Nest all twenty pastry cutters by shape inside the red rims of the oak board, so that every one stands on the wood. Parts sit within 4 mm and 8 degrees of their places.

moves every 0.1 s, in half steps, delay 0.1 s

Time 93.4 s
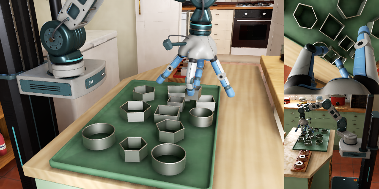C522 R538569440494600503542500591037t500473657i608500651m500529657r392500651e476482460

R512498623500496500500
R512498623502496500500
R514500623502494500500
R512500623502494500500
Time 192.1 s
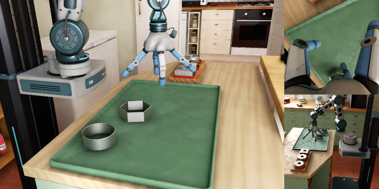C522 R511573469501600501507501400095t500443657i624500638m500557658r376500638e450469471

R437500389498506501500
R441502392
R447506402500504502500
R453512416500504500500
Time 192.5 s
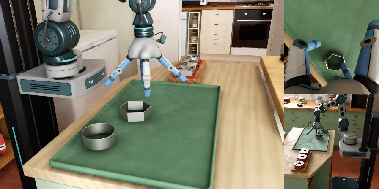C522 R498573447500600500504500400095t500443657i624500638m500557658r376500638e441469465

R466518438500504500500
R477522459
R489520479
R494514490
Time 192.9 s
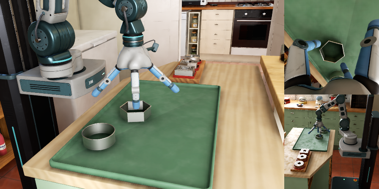C522 R493577437500600501503501400095t500443657i624500638m500557658r376500638e440470461

R499508496
R500502498498502500500
R500500500
hold
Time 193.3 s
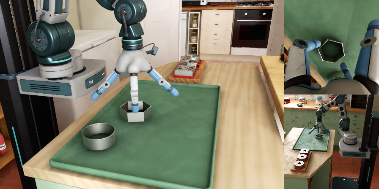C522 R493578436500600500502500400095t500443657i624500638m500557658r376500638e441470461

hold
hold
R502514499
R502528499500498502500
R502530499
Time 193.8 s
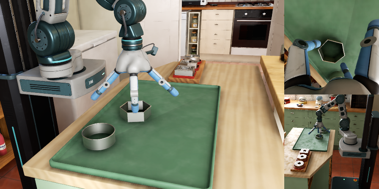C522 R493580436500600500502500400095t500443657i624500638m500557658r376500638e443470460

R500522500500500500500
R498512501
hold
hold
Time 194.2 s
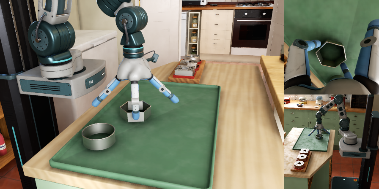C522 R493584436500600500502500400095t500443657i624500638m500557658r376500638e445471460

hold
Rt500505500m500495500
hold
Rt500505500m500495500
Rt500505500m500495500
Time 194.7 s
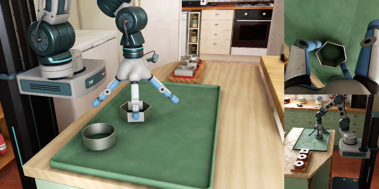C522 R493584436500600500502500400087t500447657i624500638m500553658r376500638e445471460

Rt500505500m500495500
Rt500501500m500497500
Rt500503499i498500502m500492498r501500501
Rt500507499i495500505m500487498r505500504
R500488500t500508498i493500506m500486497r507500506
R500468500t500509499i493500506r507500506
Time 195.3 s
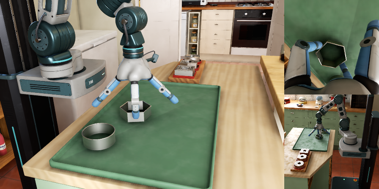C522 R493584436500600500502500400083t500449657i621500641m500551657r379500641e444471460

R501452502i493500505m500486498r507500505
R504442509t500509499i493500505r507500505
R516446527500498500500i493500505r507500505
R532458553i493500505r507500505
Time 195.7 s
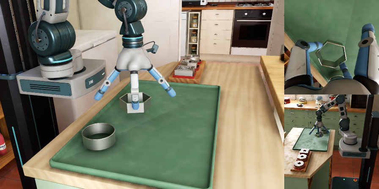C522 R494574437500600500502500400082t500450657i613500647m500551658r388500647e438469464

R545474582501496502500i493500505r507500505
R558490604501494502500
R564498615500494500500i499500501m500486497r502500501e541502519
R565500618500494500500i503500498r498500499e546504520
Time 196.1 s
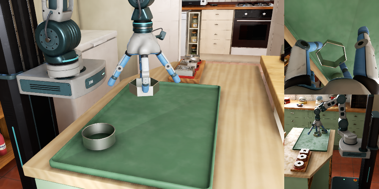C522 R504569456499600500506500400082t500450657i606500653m500551658r395500653e444469469

R565500618
R566500620502494499500r500500499
R566500620500494498500r499500499
R565500618500494498500r501500500
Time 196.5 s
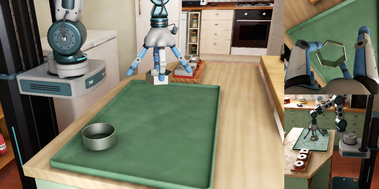C522 R518569481500600500509500400082t500450657i608500651m500551657r394500652e457470476

R565500618502494499500r505500502
R565500618502494500500
R565498618500494500500r506500503
R567500618500494498500r505500503
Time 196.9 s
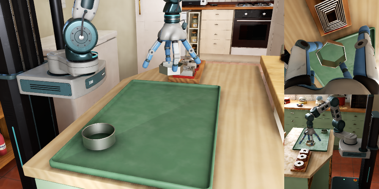C522 R532569506499600500513500401082t500450657i609500651m500551657r398500653e473472488

R565500618500494498500
R565500618500494498500
R561500610500494498500e563534568
R553502598
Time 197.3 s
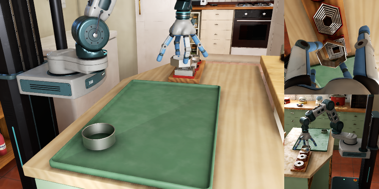C522 R546569531499600500517500402082t500450657i609500651m500551657r402500656e488478503

R541504574500496498500
R530506553
R519506532
R511504515
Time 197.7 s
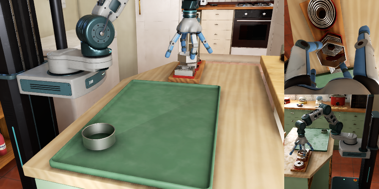C522 R554570546499600499520499402082t500450657i609500651m500551657r402500656e495483512

R505502505
hold
hold
hold
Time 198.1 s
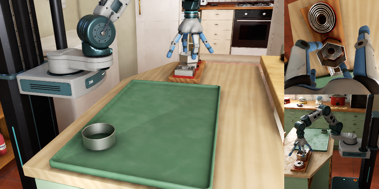C522 R555571547500600500520500402082t500450657i609500651m500551657r402500656e496483513

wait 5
R498504501502498500500
R498508501
R498518500
R500526500
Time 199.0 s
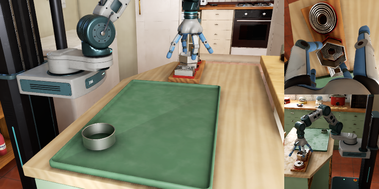C522 R555572548500600500520500402082t500450657i609500651m500551657r402500656e496484512

R500534500
R500536500
R500528500
R499518498
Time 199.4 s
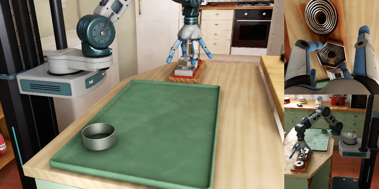C522 R554579548500600500520500402082t500450657i609500651m500551657r402500656e498486514

hold
hold
R500500500
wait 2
Rt500504499m500493499
Rt500499500m500499500
Rt500498500m500502500
Rt500496500m500504500
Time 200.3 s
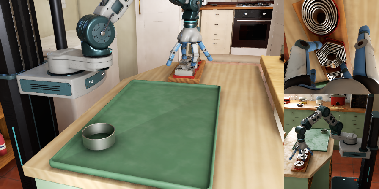C522 R554581548500600500520500402085t500448657i609500651m500552657r402500656e498486514

Rt500495500i504500497m500506500r492500496
Ri507500495r485500491
Rm500503500r482500488
Ri506500495m500501500r483500488
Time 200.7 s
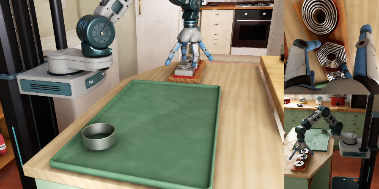C522 R554581548500600500520500402095t500443657i614500647m500557657r390500649e498486513

R500490500i506500495r488500491
R500474500i507500494r492500494
R494464490i507500494
R484466473r498500498
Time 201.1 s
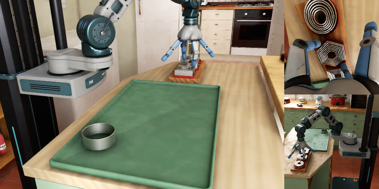C522 R554576547500600501520500402095t500443657i621500641m500557657r377500640e496484512

R468476447
R454488420r499500499
R443496401
R437498391
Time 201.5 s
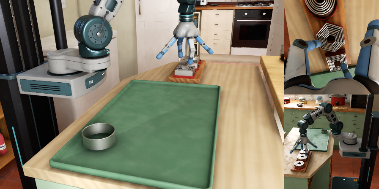C522 R545573532500600501521500402095t500443657i624500638m500557657r376500639e486478501

R435498389
R435500389
R435500389
R435500389
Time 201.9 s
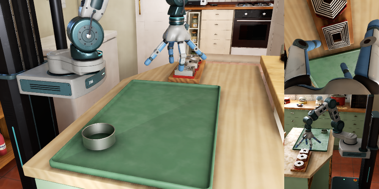C522 R531573508501600501521501402095t500443657i624500638m500557657r376500638e472472486

R435500389e428490441
R435500389
R433498388
R435500389
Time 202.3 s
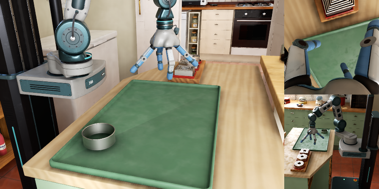C522 R517573484500600501521501402095t500443657i624500638m500557657r376500638e456470475

R437500389498502501500
R435500389
R435500389
R435500389
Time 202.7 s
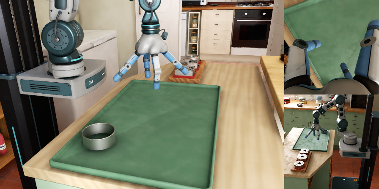C522 R504573460500600500520500402095t500443657i624500638m500557657r376500638e443469468

R436500387
R435500389
R435500389
R435500389500502500500e473506468
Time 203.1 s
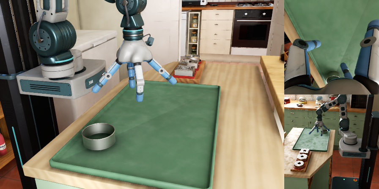C522 R490573436500600501520501402095t500443657i624500638m500557657r376500638e435469463

R435500389e476508463
R435500389e481508462
R442502396e487510462
R449508409
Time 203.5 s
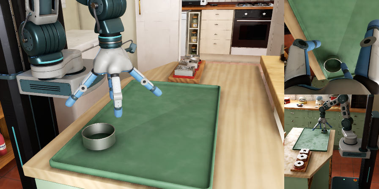C522 R477573413500600501520501402095t500443657i624500638m500557657r376500638e431471455

R459516428
R470522449
R483522469
R492516483
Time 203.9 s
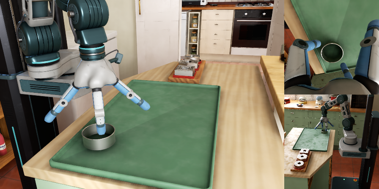C522 R470577401500600501519501402095t500443657i624500638m500557657r376500638e431473448

R498510493
R499506498
hold
hold
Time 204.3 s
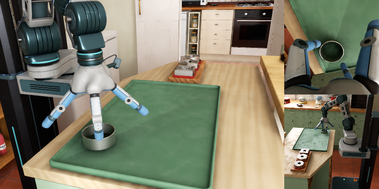C522 R469579400500600501519501402095t500443657i624500638m500557657r376500638e432474447

hold
R501514502498500501500
R501526502
R502528500
R502520499
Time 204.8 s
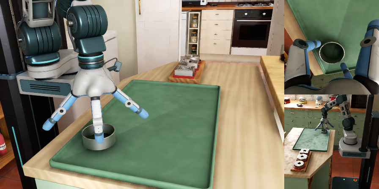C522 R469582400499600500519500402095t500443657i624500638m500557657r376500638e434475446

R500510500
hold
hold
Rt500505500m500495500
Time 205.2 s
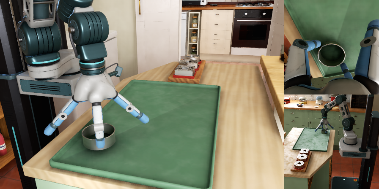C522 R469584400500600500519500402095t500443657i624500638m500557657r376500638e434475445

hold
Rt500505500m500495500
Rt500505500m500495500
Rt500505500m500495500
Rt500501500m500498500
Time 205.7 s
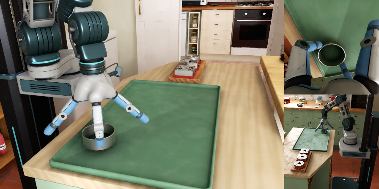C522 R469584400500600500519500402084t500449657i624500638m500552658r376500638e434475445

Rt500503499i499500501m500493499r501500501
Rt500507499i495500504m500487498r505500504
R500498500t500508498i493500506m500486497r507500506
R500480500t500509499i493500506m500486498r507500506
R500460502i493500505r507500505
R502446507i493500505r507500505
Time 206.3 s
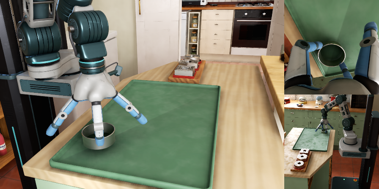C522 R469581400500600500519500402082t500450657i617500644m500551657r383500644e433474447

R509440515i493500505m500486497r507500505
R523450539i493500505r507500505
R537466567i493500505r507500505
R551482593
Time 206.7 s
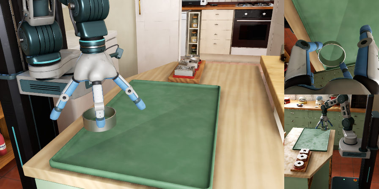C522 R473570406500600499519499402082t500450657i608500650m500551657r392500651e430470455

R561494608i498500501r502500501
R566500616i502500499r497500498e506494534
R565500618
R563498619i500500499r501500500
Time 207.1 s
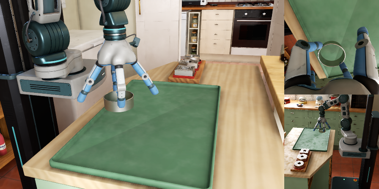C522 R485569429499600499519499402082t500450657i606500652m500551657r393500652e432469463

R565500620i501500499r501500501
R565500618i499500500r502500501
R564500615502500499500i495500502r502500501
R563500617r501500500
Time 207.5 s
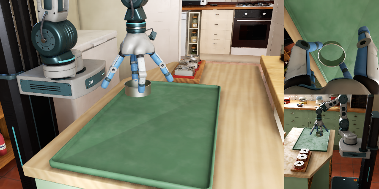C522 R499569454499600499519499402082t500450657i606500651m500551657r394500652e439468468

R565500618i494500503r502500501
R565500618i495500503r503500502
R563500617
R563498617
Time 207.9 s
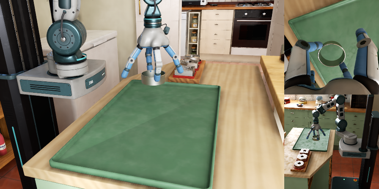C522 R513569479500600499519499402082t500450657i599500655m500551657r397500654e452469475

R565500618r500500499
R565500618
R563500617e574516552
R563500617r504500502e573520556
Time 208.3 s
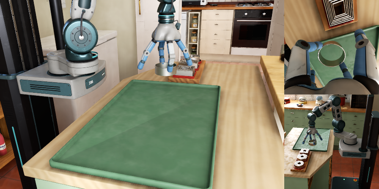C522 R526569504499600499519499402082t500450657i598500656m500551657r398500654e468471485

R563500617
R565500618
R565500618
R564498615
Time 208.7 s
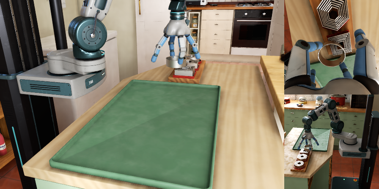C522 R540569530499600499519499402082t500450657i598500656m500551657r402500656e483476501

R564500615
R563500617
R562500615
R556502603
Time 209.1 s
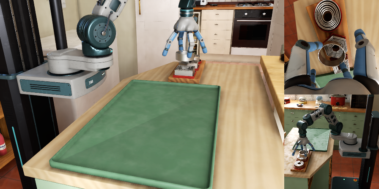C522 R553569554499600499519500402082t500450657i598500656m500551657r402500656e497484519

R548504587
R536504563e531540549
R525504541
R515504522502500499500
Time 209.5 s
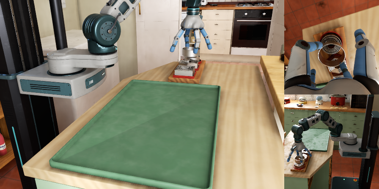C522 R562570571499600499519499402082t500450657i598500656m500551657r402500656e505493531

R507504512
hold
hold
hold
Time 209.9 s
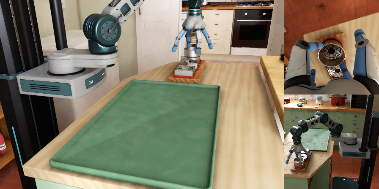C522 R564570574500600500519500402082t500450657i598500656m500551657r402500656e506494532

hold
hold
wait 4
R500510500
R498522500
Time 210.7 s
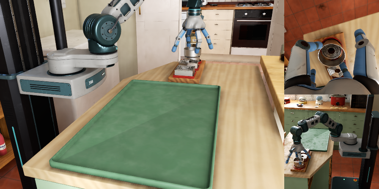C522 R564571574500600500519500402082t500450657i598500656m500551657r402500656e506494532

R498536500
R498540501
R498534501
R498522500
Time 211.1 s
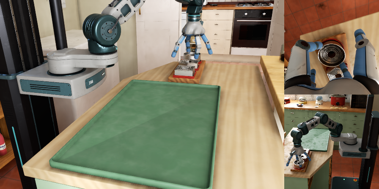C522 R563579574499600500519500402082t500450657i598500656m500551657r402500656e507496533

R500510498
R500504500
hold
R500500500
hold
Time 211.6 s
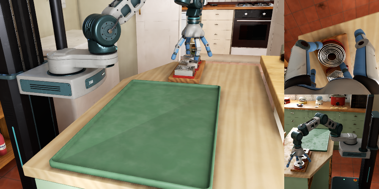C522 R563580574500600500519500402084t500449657i598500656m500552657r402500656e507496533

Rt500505499m500493499
Rt500501500m500501500
Rt500498500m500502500
Rt500496500m500504500
Rt500489500i508500496m500510500r493500496
Rt500485500i515500491m500514500r485500491
Rt500489500i518500488m500511500r485500491
Ri517500488m500505500r486500490
